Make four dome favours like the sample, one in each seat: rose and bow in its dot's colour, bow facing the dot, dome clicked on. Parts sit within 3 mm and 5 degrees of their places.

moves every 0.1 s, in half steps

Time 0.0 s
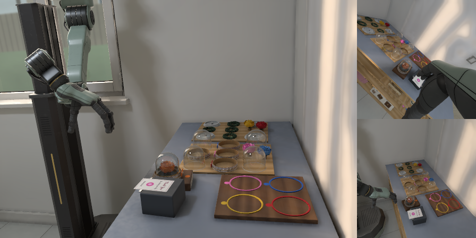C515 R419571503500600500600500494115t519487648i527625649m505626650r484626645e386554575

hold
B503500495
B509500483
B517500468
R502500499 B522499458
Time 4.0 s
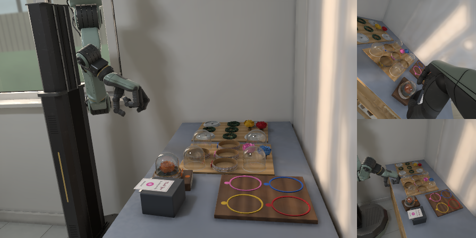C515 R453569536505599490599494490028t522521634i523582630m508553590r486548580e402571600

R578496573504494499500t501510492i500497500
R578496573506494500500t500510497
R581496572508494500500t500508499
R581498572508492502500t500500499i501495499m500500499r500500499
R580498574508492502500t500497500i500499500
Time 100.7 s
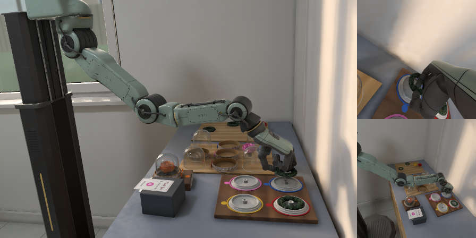C515 R575621494500600501595501469003t522539628i524569631m508554578r487551569e469566537

R500520502
hold
hold
R500508502
R501516502
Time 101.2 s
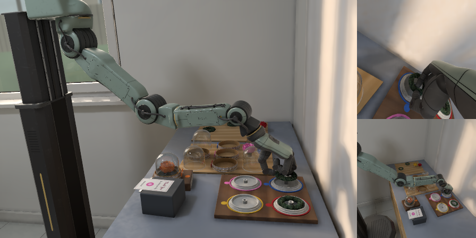C515 R575624494500600500595500469003t522539628i524569631m508554578r487551569e468567538

R501520502
R502516500
R500510500
hold
Rt499503500i501495498
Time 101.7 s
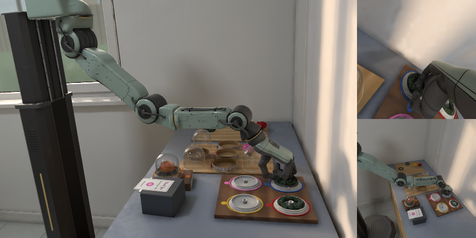C515 R576628494500600500595500469003t522539628i524569631m508554578r487551569e469566538

hold
Rt500502499i501496498
Rt500501499i500499499
Rt501500499i500501500
Rt501500500
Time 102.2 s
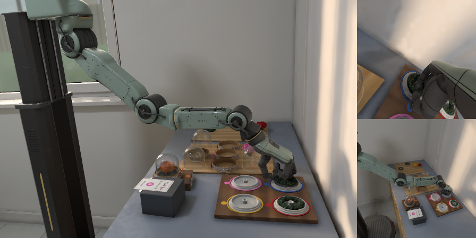C515 R576628494500600500595500469003t522539628i524569631m508554578r487551569e469566538

Rt501499500i500502500
Rt500498500
Rt500496500i499504500m500500501r500500501
Ri499506500m500499505r500498505
Rt500499500m500500507r500498507
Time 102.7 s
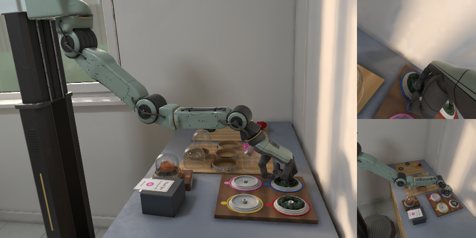C515 R576628494500600500595500469008t523536628i524572631m508553579r487551570e469566538

Rm500500507r500499507
R500496500m500500506r500500505
R500484500m500500503r500500503
R500466500m500500502
R500446502m500500502r500500501
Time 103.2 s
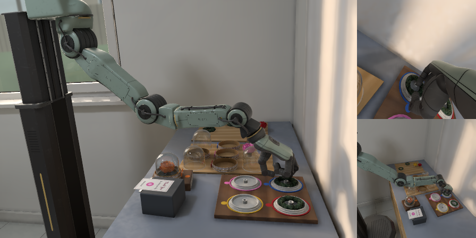C515 R576624494500600500595500469010t523536628i523577631m508553588r487549579e468567538

R499432506
R494428515
R491434529
R486452548500494500500
R481472565500488502500
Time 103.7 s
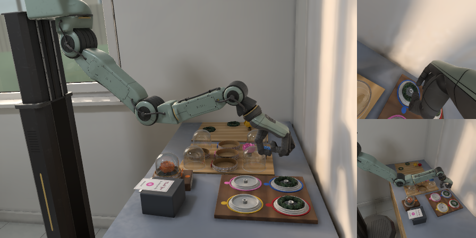C515 R574607500501600500596499471010t523536628i523577631m508553590r487549579e467570541

R475492584501484502500
R471504600502482500500
R469512608502484500500
R469512608501484502500
R469514608501482502500
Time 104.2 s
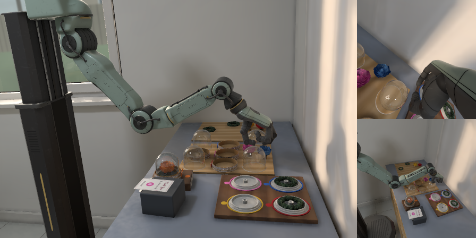C515 R566607527501600499599499485010t523536628i523577631m508553590r487549579e459581553

R469514608501482502500
R467514607502484500500
R467512607502484500500
R467512607501484502500
R469512606501484502500
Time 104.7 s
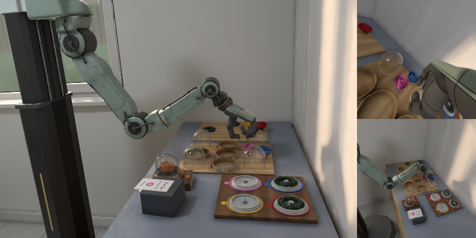C515 R557610556500600500600500501010t523536628i523577631m508553590r487549579e450589565

R469512606500484500500
R469512606500482500500
R467512605502482500500
R467512605502484500500
R469512606502484500500
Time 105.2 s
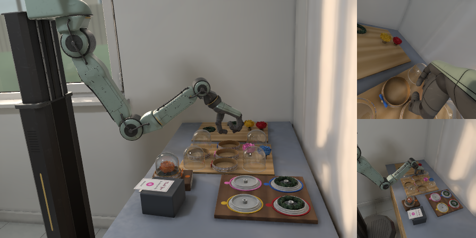C515 R548613586501600499599500517010t523536628i523577631m508553590r487549579e441594574

R469510606501484502500
R469510606501484502500
R467510605502484500500
R468510603502484500500
R468510603502484500500
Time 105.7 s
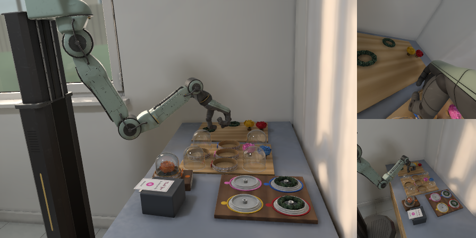C515 R540616612500600499595500530010t523536628i523577631m508553590r487549579e437596583

R470512604502484500500
R470512604500484500500
R469510606500484500500
R468510603502484500500
R469508597502484499500
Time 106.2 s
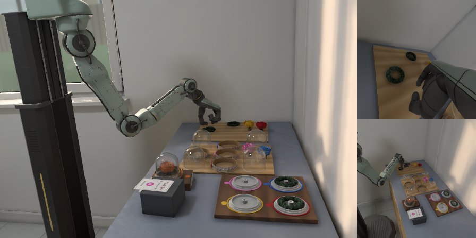C515 R530619644500600499589501546010t523536628i523577631m508553590r487549579e435595592

R473510590502486499500
R479510565502490500500
R489508536502494500500
R497504514
hold
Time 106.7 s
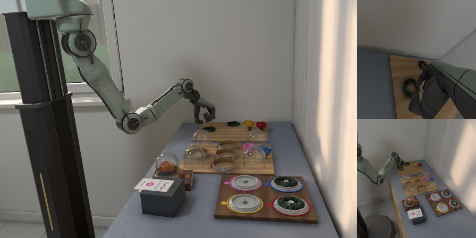C515 R526622660500600500585500553010t523536628i523577631m508553590r487549579e435594596

R500500500
hold
R500502500t500498501i500502500
R498512500t500497501i500503500
R498526500
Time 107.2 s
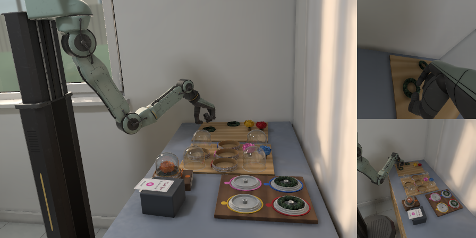C515 R526623660500600500585500553012t522534629i523578631m508553590r487549579e434594596

R498540500t500499500
R498546500
R500540500
R500530498
R500516498
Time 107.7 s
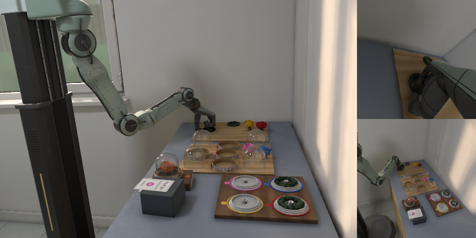C515 R526633660500600500585500553014t522533629i523580631m508553590r487549579e432596595

hold
hold
Rt500502500i500498500
Rt500505500i500495500
hold
Ri501495500
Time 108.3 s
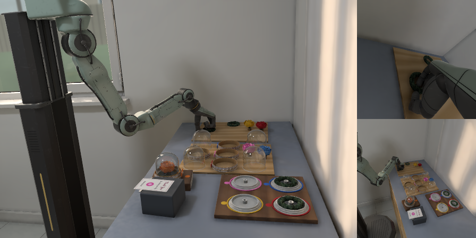C515 R525634660500600500585500553007t522538629i524575631m508553590r487549579e432596594

Ri501495500
Rt500501500i501495500
Rt500502500i500495500
Ri500495500
Rt500500499i500499499
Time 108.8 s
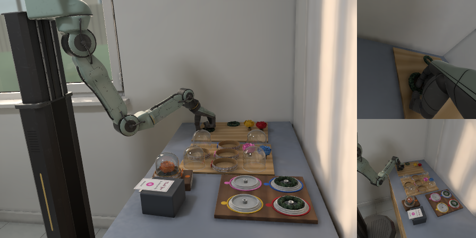C515 R525634660500600500585500553003t522539630i524569631m508553590r487549579e432596595

Rt500503498i500498498m500500496r500500497
R500498500
R500484500t500505498i500496499m500500496r500500496
R500468500i501496499m500500496r500500497
R500454500m500500496r500500497
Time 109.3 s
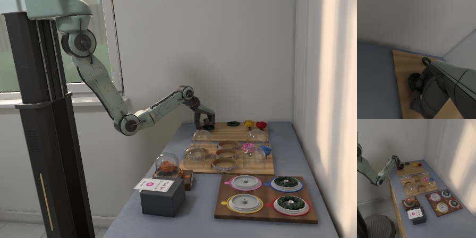C515 R525629660500600500585500553002t522540628i524569631m508553584r487549574e432596595

R500446500m500500496r500500497
R500444500m500500496r500501497
R500444500m500500496r500501497
R500442498
R500444492r500501498
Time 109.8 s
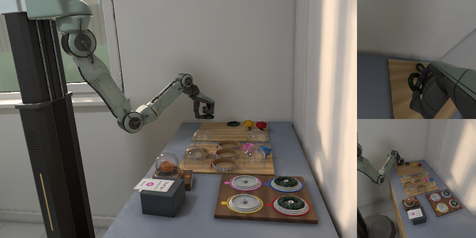C515 R525613659500600500585500553002t522540628i525569631m508553578r487550570e436593597

R501448480
R502454468
R503468457500506502500
R503480447500512502500
R505492425500516500500
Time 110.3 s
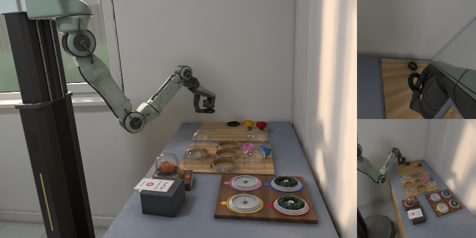C515 R526604650500600500587500549002t522540628i525569631m508553578r487551569e438593595

R505502406500518500500
R506508394500520502500
R507510392498520501500
R507512392498518500500
R507510392498518500500
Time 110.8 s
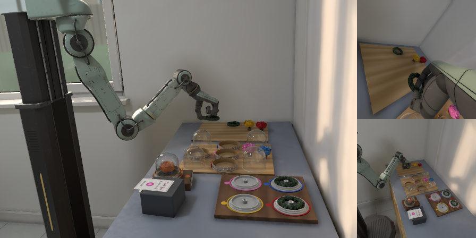C515 R528606618500600501595500531002t522540628i525569631m508553578r487551569e433597585

R505510392498520500500
R507510392498520500500t501503499m500501500
R507510392498518500500
R507512392498518501500
R507512392500518502500
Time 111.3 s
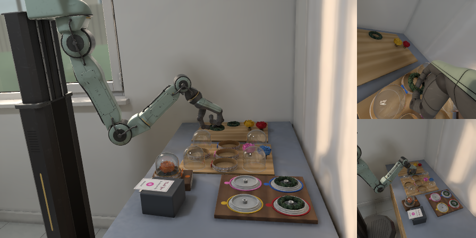C515 R529609591500600500599500515002t522540628i525569631m508554578r487551569e428599576

R507510392500518500500
R505510392498520500500
R505510392498520500500
R507510392498518500500
R507510392498518500500
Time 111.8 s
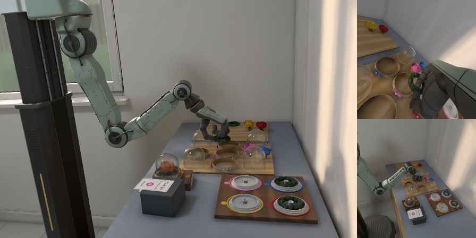C515 R531612558500600501600500495002t522540628i525569631m508554578r487551569e428599568

R507510392498520500500
R507508392498520500500
R507508392498518501500
R507510392498518501500
R507510392498520500500
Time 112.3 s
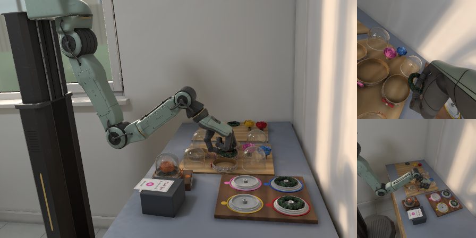C515 R532615531499600501598501479002t522540628i525569631m508554578r487551569e431597560

R507510392498520500500
R507508392498518500500
R507508392498518500500
R505510392498520500500
R507510392498520500500
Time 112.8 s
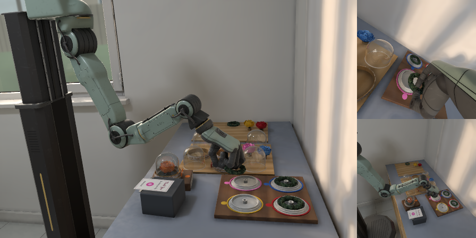C515 R533617500499600501592501462002t522540628i525569631m508554578r487551569e437593549

R507510392498518500500
R506508394496518499500
R506508403496518499500
R506510419498516500500
R505518448499510498500
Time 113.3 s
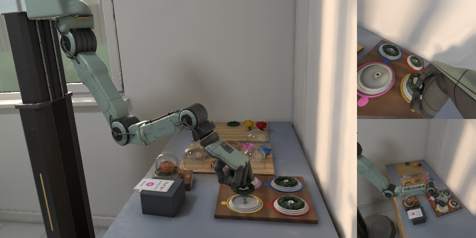C515 R535620473499600501585501447002t522540628i525569631m508554578r487551569e443586537

R504524476
R501516494
R502504500
hold
hold
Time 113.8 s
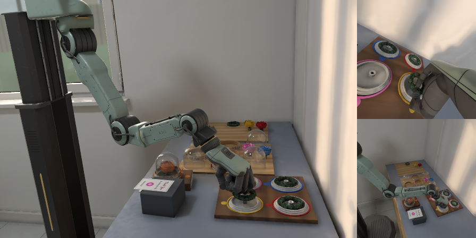C515 R535624469500600500584500446002t522540628i525569631m508554578r487551569e443585536

R500508498
R500516498
R500520498
R500518500
R500512500
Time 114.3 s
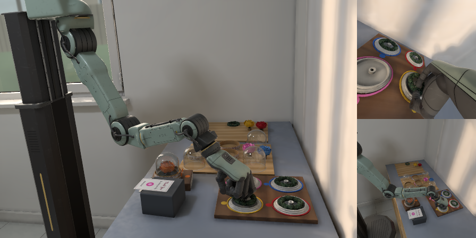C515 R535628469500600500584500446002t522540628i525569631m508554578r487551569e442586536

hold
hold
hold
Rt501502500i500498499
Rt501500500i500499500
Rt500499500i500501500
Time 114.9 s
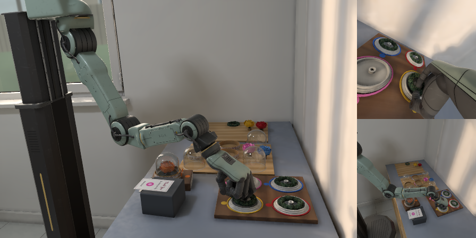C515 R535628469500600500584500446003t523539629i525569631m508554578r487551569e442586536

hold
Rt500499500i500502500
Rt500498500i500502500m500500501r500500501
Rt500496500i499506500m500499506r500498505
Rt500497500m500499508r500499506
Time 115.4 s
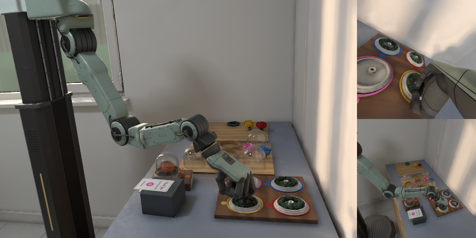C515 R535628469500600500584500446007t522537629i524572631m508553580r487550571e442586536

Rt500499500m500499508r500499507
Rt500501500m500500505r500499505
R500490500m500500503r500499504
R500476500m500500502
R500456502
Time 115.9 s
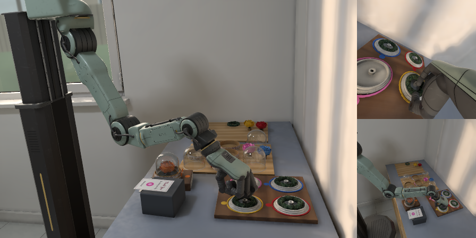C515 R535626469500600500584500446009t522536629i524576631m508552589r487548579e443586536

R500440506
R504432516
R504436532
R506452551500496502500
R510474568501488502500
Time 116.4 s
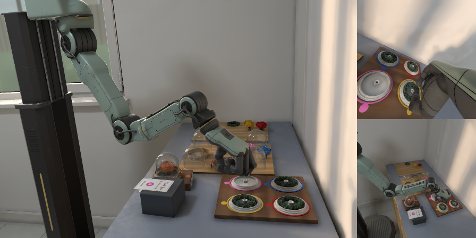C515 R536610474501600500584499446009t522536629i524576631m508552589r487548579e445585537

R512490582502484500500
R513500596500482500500
R512508606500484500500
R514508609502484500500
R514508609502484500500
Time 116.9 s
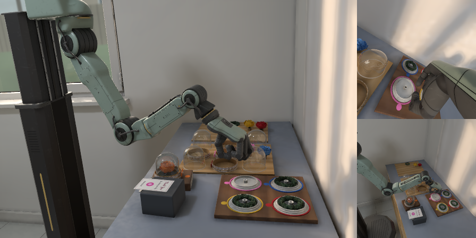C515 R540609503500600499592499460009t522536629i524576631m508552589r487548579e443590548

R514508609502484500500
R514508607502484500500
R514508607502484500500
R514508607502484500500
R514508607500484500500
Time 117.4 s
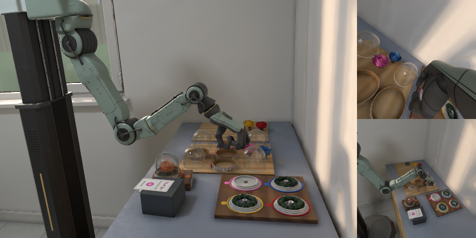C515 R544612533500600500597500475009t522536629i524576631m508552589r487548579e440594560

R514508607500484500500
R512508606502484500500
R512506606502484500500
R514508607502486500500
R514508607502486499500
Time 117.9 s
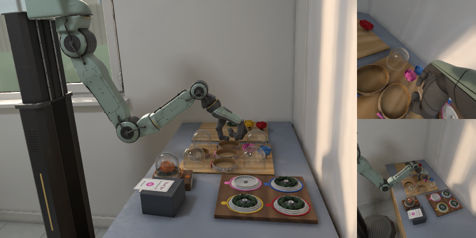C515 R547613560500600499599500488009t522536629i524576631m508552589r487548579e441594569

R514506607500484498500
R512508606500484500500
R514508607502484500500
R514508607502484500500
R512506606502484500500
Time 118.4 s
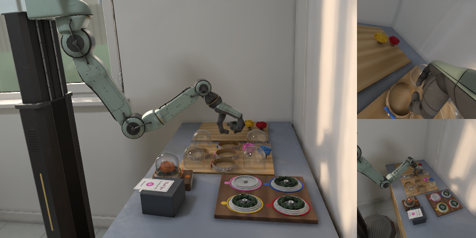C515 R551616593500600499600501504009t522536629i524576631m508552589r487548579e443593578

R512506606502484499500
R512508606500484498500
R514506607500484500500
R514506609502484500500
R514508609502484499500
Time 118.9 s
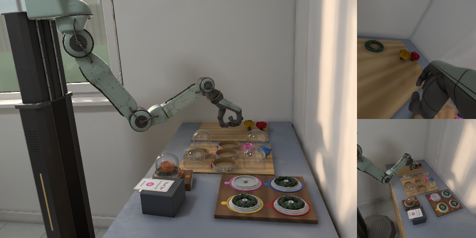C515 R555618623499600499598501520009t522536629i524576631m508552589r487548579e449589589

R512508606502486499500
R512506606502486499500
R514506607500484498500
R514506607500484498500
R514506607502484499500
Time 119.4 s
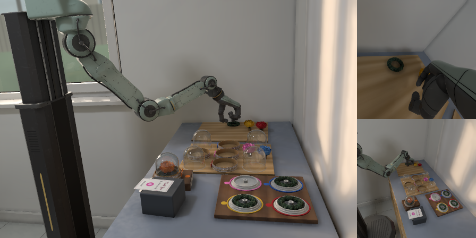C515 R559620653500600499594501534009t522536629i524576631m508552589r487548579e457581602

R513506602502484499500
R513506596502486499500
R511504579502490499500
R507502553500492500500
R505502530
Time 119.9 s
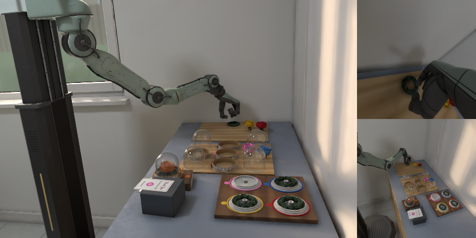C515 R562622676499600499589501545009t522536629i524576631m508552589r487548579e464568614

R503500511502498499500
hold
hold
hold
hold
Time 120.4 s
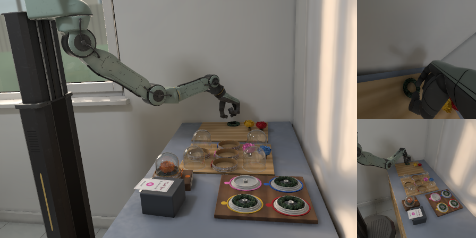C515 R562622678500600500589500546009t522536629i524576631m508552589r487548579e464568614

R500512498t500498500i500502500
R500526498t500497500i499503499
R500540498t500497500
R500546500
R500540500i500501500
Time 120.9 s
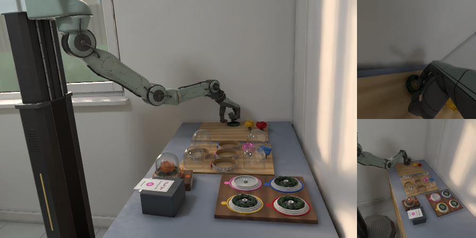C515 R562630678500600500589500545013t522534629i523579630m508552589r487548579e465568614

R500528500
R498514500
hold
hold
R500500500
Rt500502500i500499500
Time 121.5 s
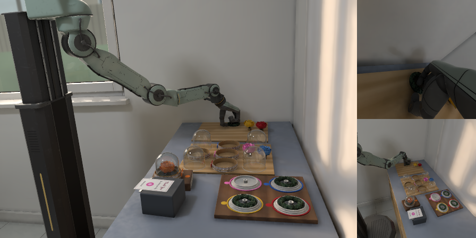C515 R562634678500600500589500545013t522533629i523580630m508552589r487548579e465567615

Rt500505500i500495500
hold
Ri501495500
Ri501495500
Rt500501500i501495500
